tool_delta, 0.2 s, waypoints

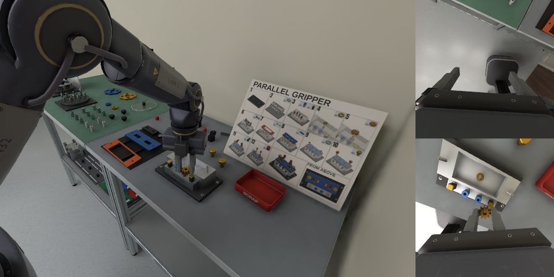R -50 406 477, 0 100 0, 98 0 -18, 27. L -652 264 671, 0 100 0, 91 0 -41, 110. Base. Camera 494, 2 53 85, 100 -4 0

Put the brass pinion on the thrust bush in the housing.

R553496496500500496474 L501500500500500500500 B500500500
